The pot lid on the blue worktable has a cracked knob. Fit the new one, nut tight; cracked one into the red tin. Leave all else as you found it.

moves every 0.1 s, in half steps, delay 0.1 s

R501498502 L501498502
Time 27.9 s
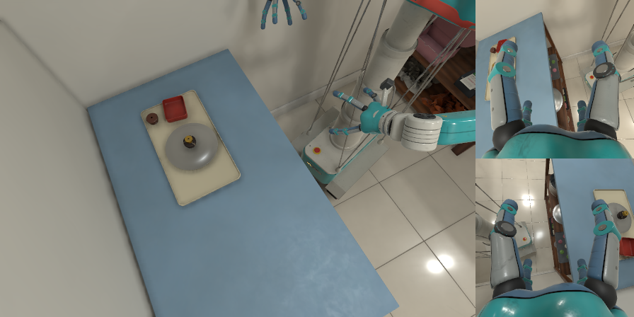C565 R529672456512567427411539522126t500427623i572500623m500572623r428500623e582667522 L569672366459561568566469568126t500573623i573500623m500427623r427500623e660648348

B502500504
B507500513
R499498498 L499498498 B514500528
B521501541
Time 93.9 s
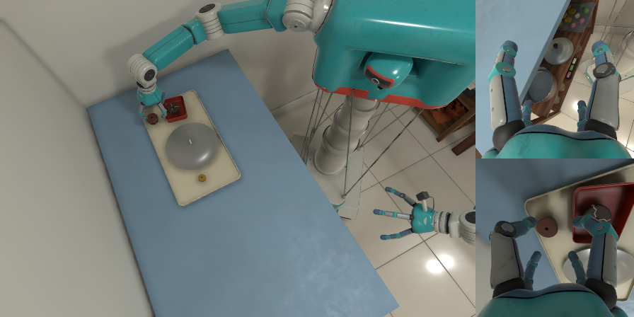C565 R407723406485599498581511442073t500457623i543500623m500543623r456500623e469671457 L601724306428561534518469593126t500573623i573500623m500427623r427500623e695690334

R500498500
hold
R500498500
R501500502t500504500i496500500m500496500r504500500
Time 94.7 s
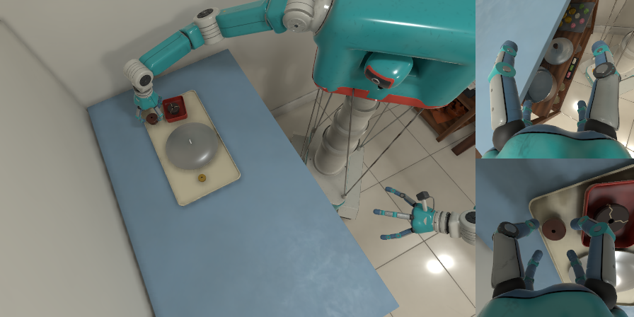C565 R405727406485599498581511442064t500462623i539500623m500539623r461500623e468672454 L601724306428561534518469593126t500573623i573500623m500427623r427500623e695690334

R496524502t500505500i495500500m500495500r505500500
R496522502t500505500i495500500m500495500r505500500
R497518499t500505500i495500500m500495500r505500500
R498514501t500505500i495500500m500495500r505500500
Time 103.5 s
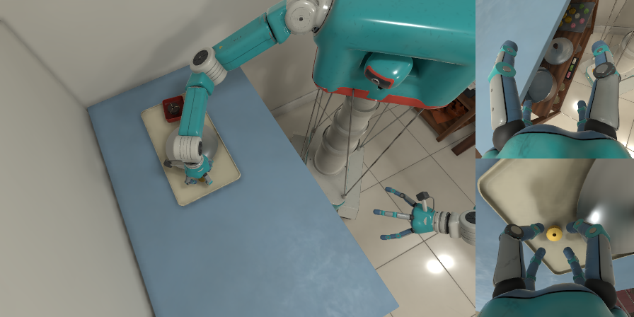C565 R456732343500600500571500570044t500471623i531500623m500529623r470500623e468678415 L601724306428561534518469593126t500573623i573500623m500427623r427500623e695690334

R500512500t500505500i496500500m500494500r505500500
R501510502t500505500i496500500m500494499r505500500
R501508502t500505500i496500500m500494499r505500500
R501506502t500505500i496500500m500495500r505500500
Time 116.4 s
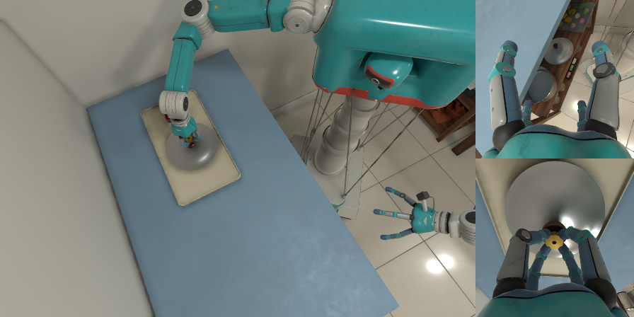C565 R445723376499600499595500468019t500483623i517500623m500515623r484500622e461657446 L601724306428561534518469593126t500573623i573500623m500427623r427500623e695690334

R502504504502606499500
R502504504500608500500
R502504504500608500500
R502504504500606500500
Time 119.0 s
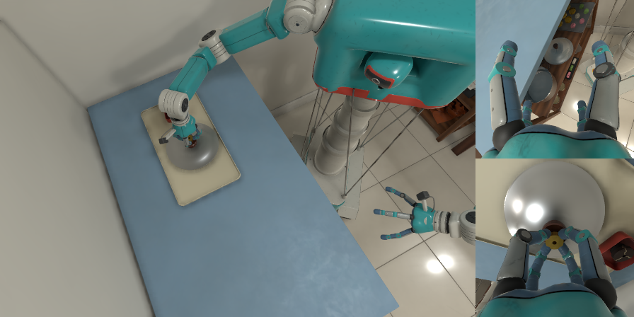C565 R445724376500600499491501600020t500483623i517500623m500516623r483500623e471684442 L601724306428561534518469593126t500573623i573500623m500427623r427500623e695690334

R500500500500494500500t500497500i502500500m500502500r498500500
R500498500500456500500t500497500i503500500m500503500r497500500
R500496500500414500500t500493500i508500500m500509500r492500500
R501494502500396500500m500509500r492500500
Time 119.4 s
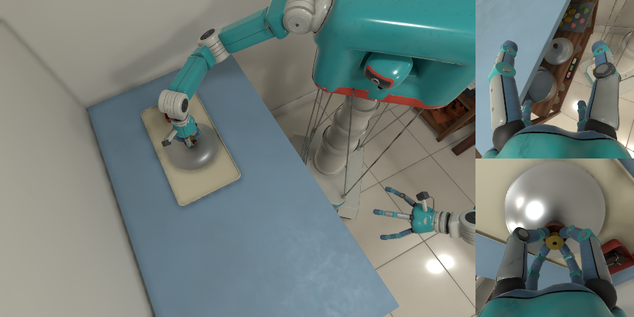C565 R445724376500600500468500595027t500479623i520500623m500519623r480500623e471682443 L601724306428561534518469593126t500573623i573500623m500427623r427500623e695690334

R501494502500394500500m500506500r494500500
R500494500500394500500
R500494500499394498500
R500494500501394497500
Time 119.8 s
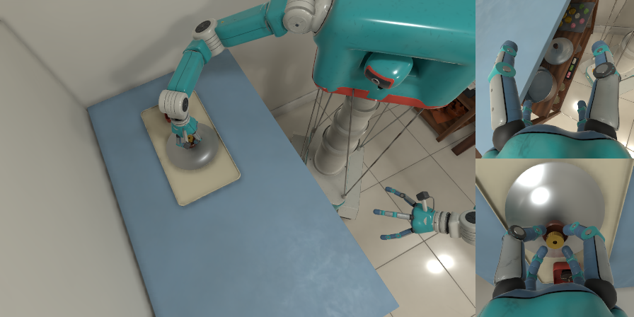C565 R445723376500600500410500543040t500474623i526500623m500526623r474500623e467676445 L601724306428561534518469593126t500573623i573500623m500427623r427500623e695690334

R499494503502394499500
R499494503500392500500
R501496502499392498500
R500498500499394498500
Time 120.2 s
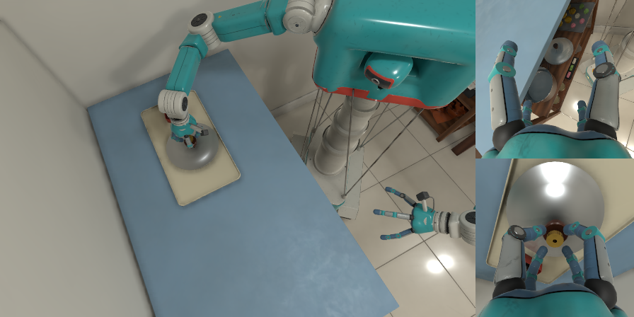C565 R445722376500600501411501455040t500474623i527500623m500526623r473500623e464668446 L601724306428561534518469593126t500573623i573500623m500427623r427500623e695690334

R500498500500394500500
R501498502500394500500
R501498502500392500500
R500496500500392500500
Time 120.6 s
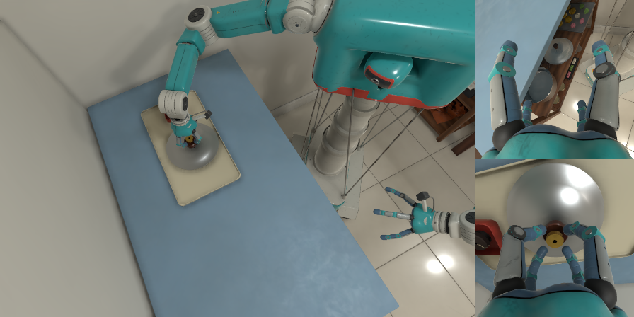C565 R445723376500600501462500408040t500474623i527500623m500526623r473500623e463664446 L601724306428561534518469593126t500573623i573500623m500427623r427500623e695690334

R500496500500394500500
R500498500499392498500
R501498502502394499500
R501498502500394500500
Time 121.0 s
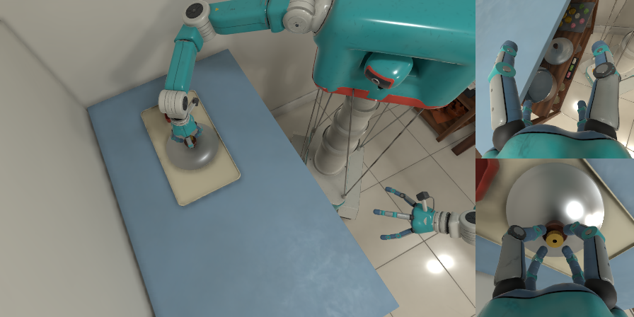C565 R445723376500600500550501413040t500474623i527500623m500526623r473500623e462659446 L601724306428561534518469593126t500573623i573500623m500427623r427500623e695690334

R501496502500394500500
R501498502500392500500
R500498500500392500500
R498496501500392500500
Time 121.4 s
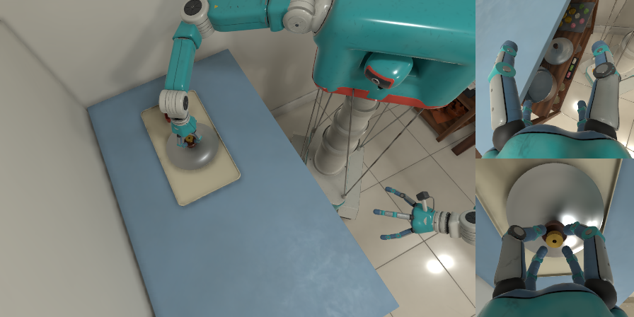C565 R445723376499600500594501467040t500474623i527500623m500527623r473500623e461656446 L601724306428561534518469593126t500573623i573500623m500427623r427500623e695690334

R501496502502392499500
R501498502502394499500
R500498500499394498500
R500498500499394498500
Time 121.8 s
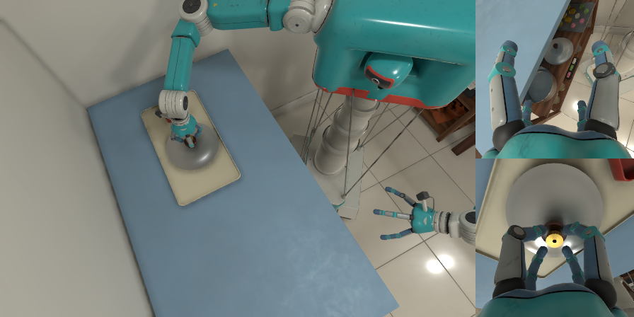C565 R445722376500600500589500545040t500474623i527500623m500526623r473500623e461654445 L601724306428561534518469593126t500573623i573500623m500427623r427500623e695690334

R499498503500400500500
R499496503500438500500
R501496502500478500500
hold
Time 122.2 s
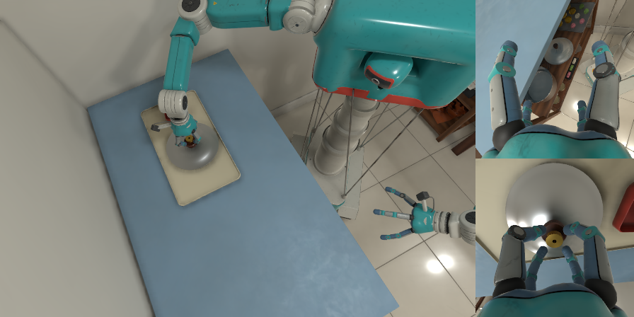C565 R445722376500600500550500587040t500474623i527500623m500526623r473500623e460652445 L601724306428561534518469593126t500573623i573500623m500427623r427500623e695690334

hold
R500500500t500504500i495500500m500495500r504500500
Rt500505500
R501500502t500505500i495500500m500494500r505500500
R501500502t500505500i494500500m500494500r505500500
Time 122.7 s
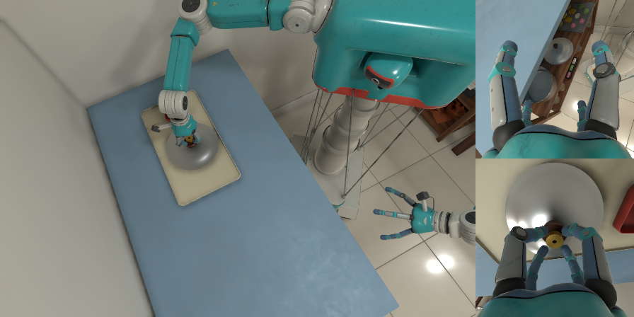C565 R445723376500600500550500587032t500477623i523500623m500523623r476500623e460652445 L601724306428561534518469593126t500573623i573500623m500427623r427500623e695690334

Rt500505500i494500500m500494500r505500500
R500500500t500505500i494500500m500494500r505500500
Rt500503500i494500500m500494500r505500500
R501502502t500499500i499500499m500499499r505500500
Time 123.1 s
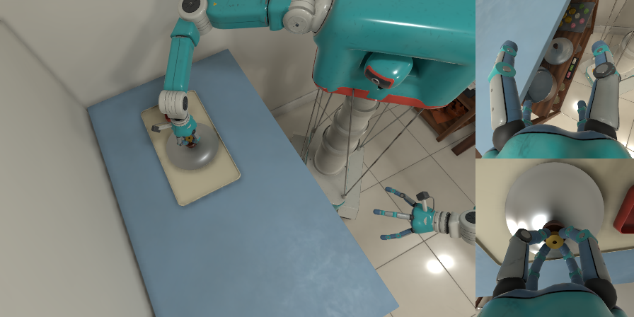C565 R445723376500600500550500587023t500482623i518500624m500518624r481500623e460652445 L601724306428561534518469593126t500573623i573500623m500427623r427500623e695690334

R501502502500506500500t500505498i492500496m500492496r506500497
R501504502500518500500t500512494i483500491m500483491r514500492
R501504502500552500500t500517491i476500486m500475486r522500487
R501504502500586500500t500517490i475500485m500475485r523500486
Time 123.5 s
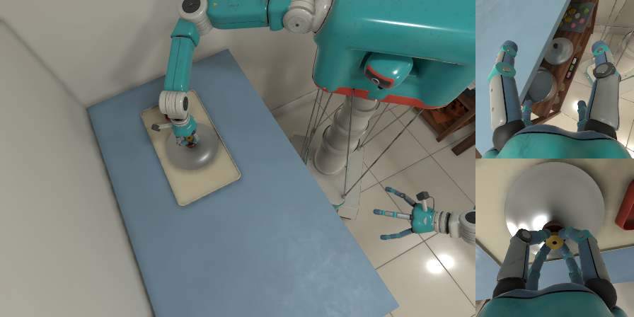C565 R445724376500600500559500581020t500483623i516500623m500517623r483500623e461653445 L601724306428561534518469593126t500573623i573500623m500427623r427500623e695690334

R501504502500602500500t500517491r522500487
R501504502500606500500i476500486
R501504502500608500500t500516491
R501504502500608500500
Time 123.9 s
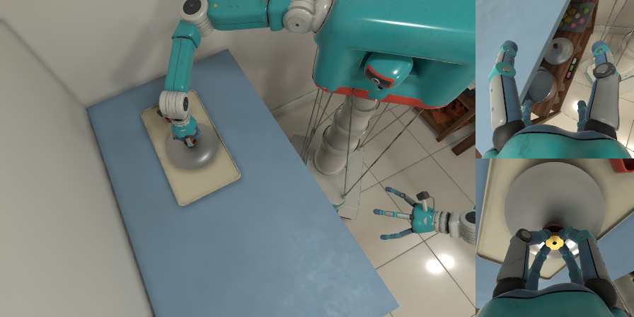C565 R445724376500600500598500518019t500484623i516500623m500516623r484500622e461655445 L601724306428561534518469593126t500573623i573500623m500427623r427500623e695690334

R501504502500608500500e505526502
R501504502500608500500
R499504503500608500500
R501504502500608500500
